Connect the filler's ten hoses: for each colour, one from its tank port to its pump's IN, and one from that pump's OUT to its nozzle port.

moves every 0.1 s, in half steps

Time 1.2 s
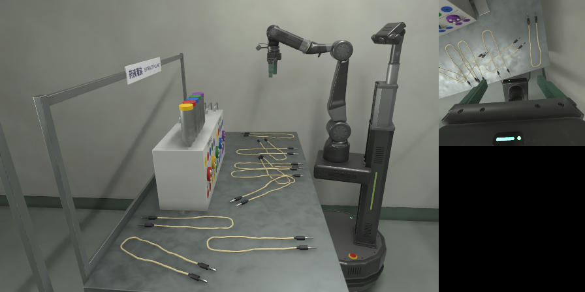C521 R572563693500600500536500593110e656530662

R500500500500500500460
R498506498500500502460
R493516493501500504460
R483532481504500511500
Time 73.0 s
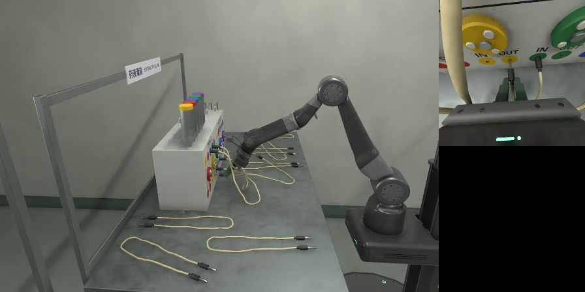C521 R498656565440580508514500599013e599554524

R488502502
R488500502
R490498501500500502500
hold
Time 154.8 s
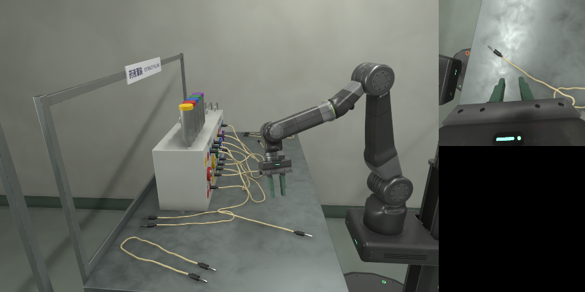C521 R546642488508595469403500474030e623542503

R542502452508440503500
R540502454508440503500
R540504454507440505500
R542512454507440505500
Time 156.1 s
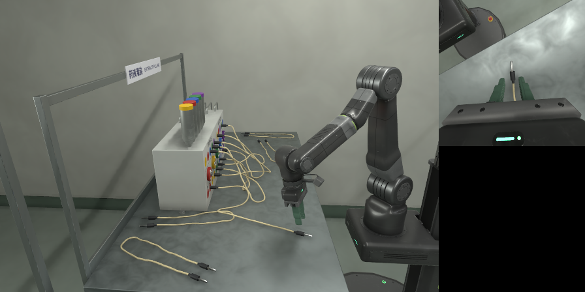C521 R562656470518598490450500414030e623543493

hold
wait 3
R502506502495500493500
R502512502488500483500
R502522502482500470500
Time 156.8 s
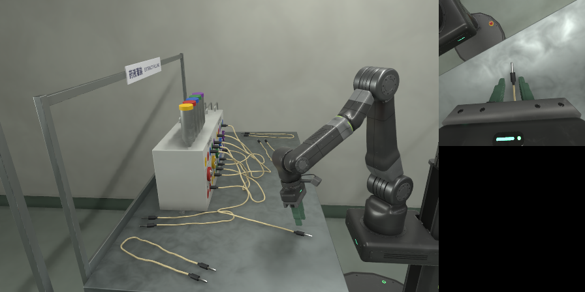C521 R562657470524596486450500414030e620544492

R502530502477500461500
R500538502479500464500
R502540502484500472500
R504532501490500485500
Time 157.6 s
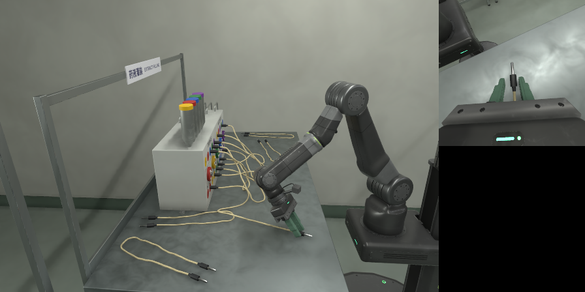C521 R562669471550582471450500414030e599554491

R502498500
hold
hold
R500496502495500493500
R498494502492498487500
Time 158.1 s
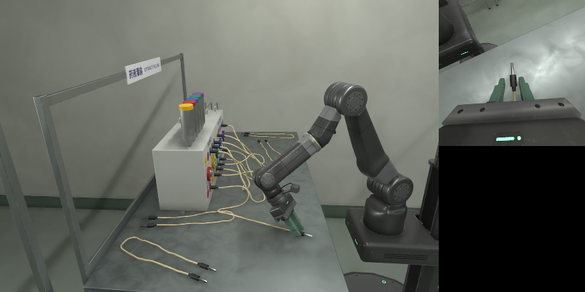C521 R562668471553579469450500413030e598555491

R498496502495498491500
hold
hold
R502498502500500500470
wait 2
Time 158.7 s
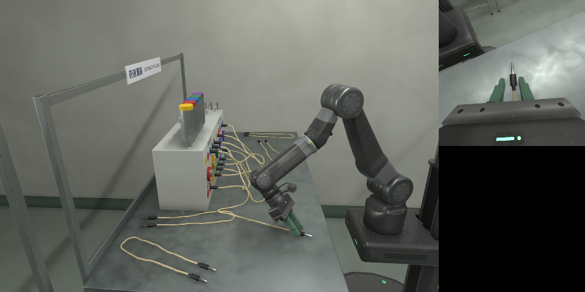C521 R562668471555577469451500413030e595556492

hold
hold
hold
R502498500
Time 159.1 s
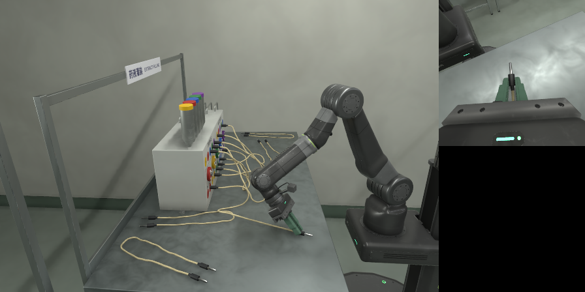C521 R562668471555577469451500413013e595556492

R502488500501500504500
R502472502503500508500
R503446506508502513500
R500428512510506517500
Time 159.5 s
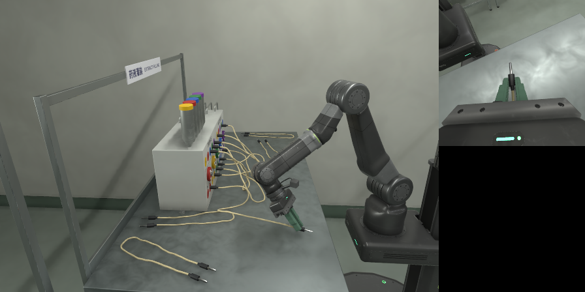C521 R562664471552580470450500413013e602552493

R494420533510520515500
R488426558510532513500
R482440577507542509500
R481456583504546503500
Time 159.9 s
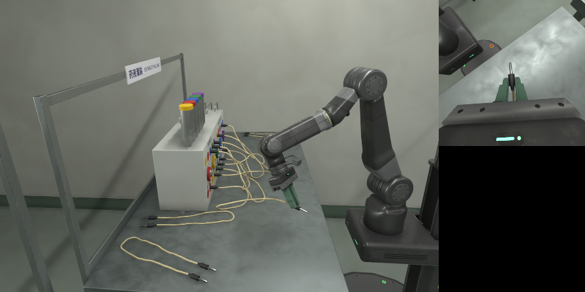C521 R559646483535588467432500427013e617544501

R480468588502548500500
R478474590500550500500
R478480590498550500500
R478482590498550500500
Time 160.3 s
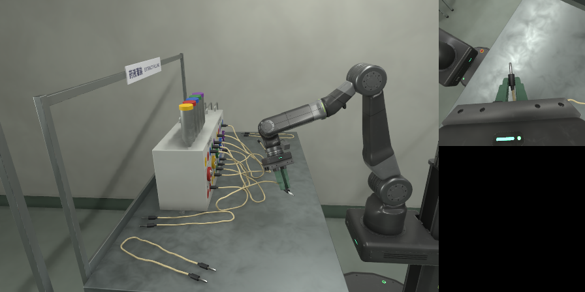C521 R553640502520588456409500458013e621543509

R478482588498550500500
R478482590500550500500
R480484590498550498500
R480484590498552500500
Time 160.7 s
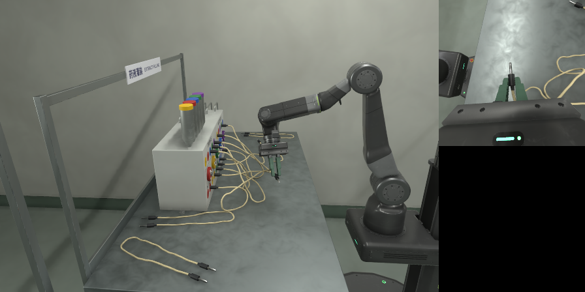C521 R548636522502586450400500496013e622542517

R478482590498552500500
R478480590498550500500
R478482590498550500500
R478484590498552502500
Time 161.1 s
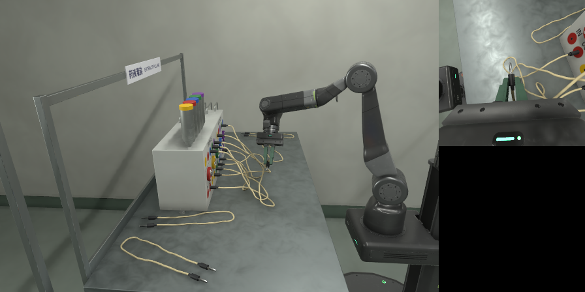C521 R543632543482585451406501535013e623543523

R478484590500552502500
R478482590500550502500
R478482588498550502500
R478482588498552502500
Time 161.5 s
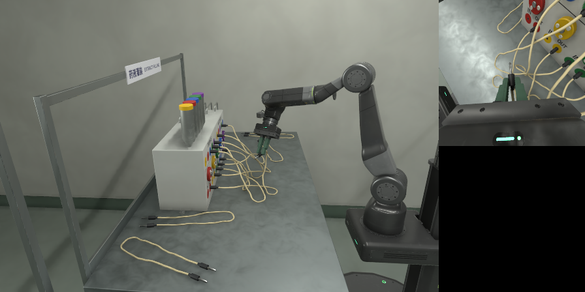C521 R538629561466585459424500565013e623544528

R478482590500552502500
R478482590500550502500
R478482590500550502500
R478482588501552504500
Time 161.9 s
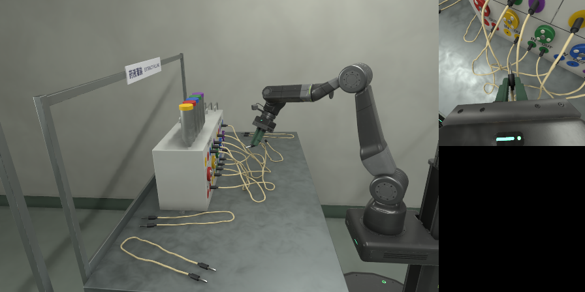C521 R532625584450584477459501591013e622545533

R474482588501552504500
R467482587500550502500
R457484585502548502500
R446488580502544502500
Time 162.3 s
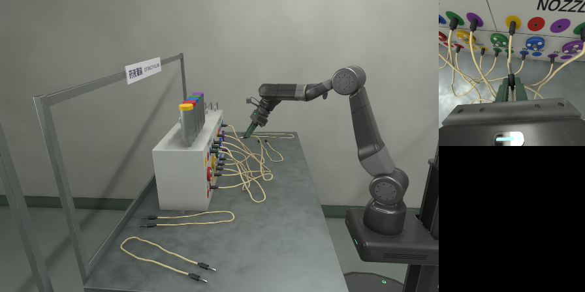C521 R526622601444583495492501600013e617548538

R434492561502532502500
R429496540502518502500
R442498518502508502500
R465500507
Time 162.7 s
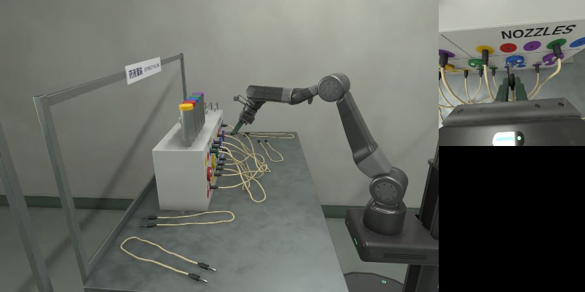C521 R510621614444582507513500599013e607555543

R486498500500500502500
hold
R502496498
hold
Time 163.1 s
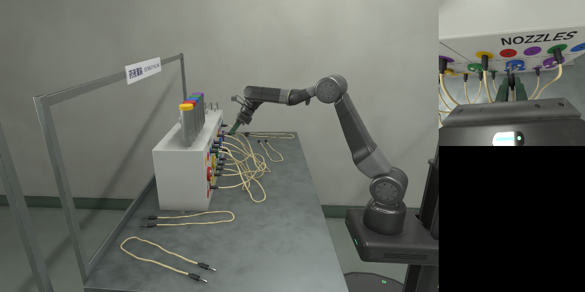C521 R508621614443582507513500599013e605556544

hold
hold
R501498496
R503496494
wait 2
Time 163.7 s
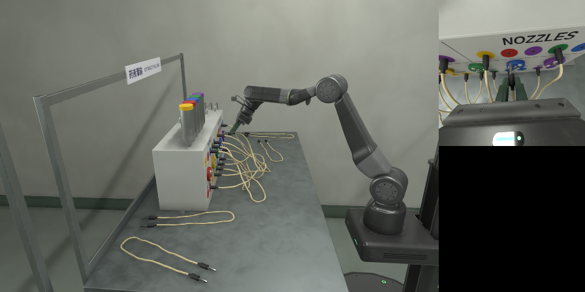C521 R508621614443582507513500599013e605556544

hold
R496492499
R490486499500500502500
R484488500
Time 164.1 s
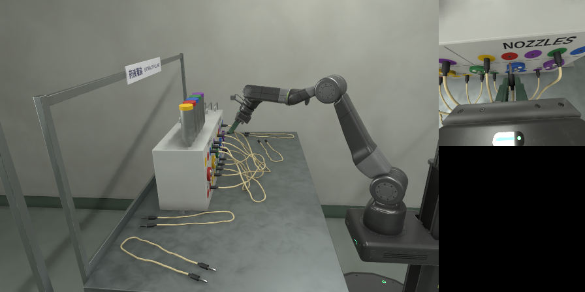C521 R506619614443581507513500599013e605557544

R480490501
R480494501
R484496500502500502500
R492496499
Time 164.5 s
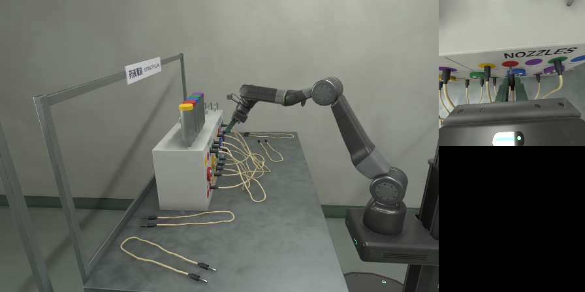C521 R502619615442581508513500599013e602559545

hold
hold
hold
R490498499
R480498501
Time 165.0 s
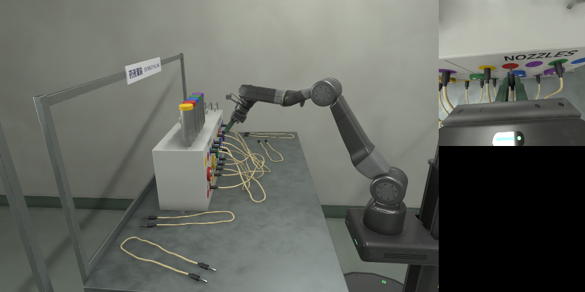C521 R501619615442581508513500599013e601559545

R476498501501500504500
R470498504501500508500
R466498505
R458498506503500508500
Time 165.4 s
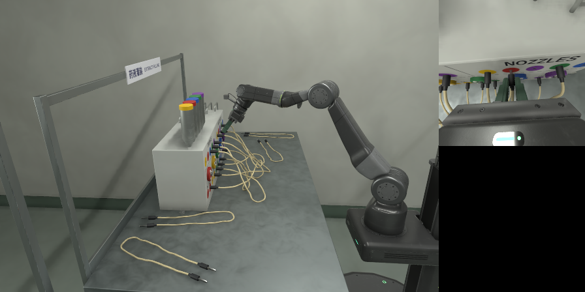C521 R498619615443582506513501599013e598562547

R451498509
R449498509503502508500
R457498508504502512500
R465498507504502518500
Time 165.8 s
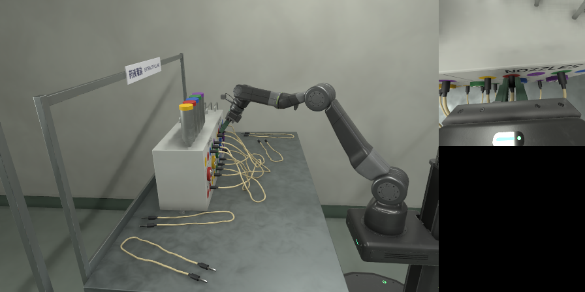C521 R495619615443582506513501599014e595565548

R467498507506502513500
R473498506505500505500
R492498503503500504500
R510498499503502504500
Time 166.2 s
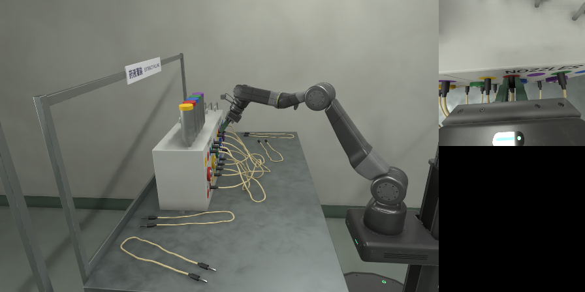C521 R494619615442581507513500599013e595564547

R514498498502502502500
hold
R512498498
hold
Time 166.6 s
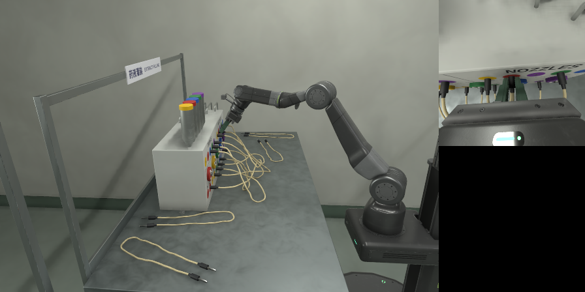C521 R494619615441581508514500599013e597562546

R512498498500500498517
hold
hold
hold
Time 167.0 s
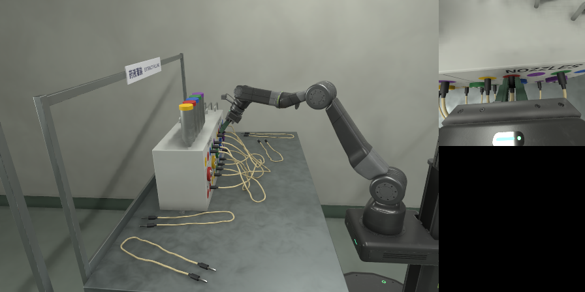C521 R495619615442581508514500599022e597562546

hold
hold
R501500496
R511494494
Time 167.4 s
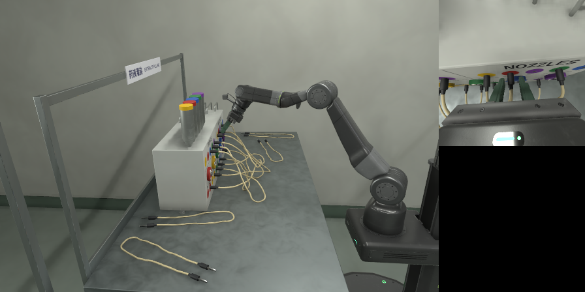C521 R497619615442581508514500599030e598562546

R527482492
R550470485500500498500
R569462471499500494500
R577464441499500492500
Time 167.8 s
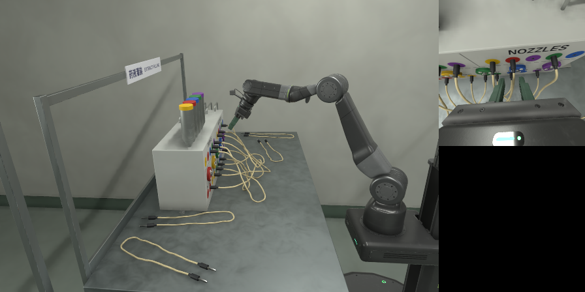C521 R506613612444582508514500599030e606555542

R575472415498498488500
R565480398498498486500
R556488390498500486500
R547494385498500484500
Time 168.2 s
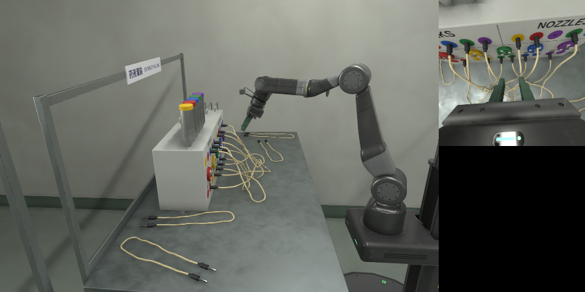C521 R521609591451587507513500599030e620545528

R543498383498500484500
R539500384498500484500
R537498382496500484500
R535498382496500484500
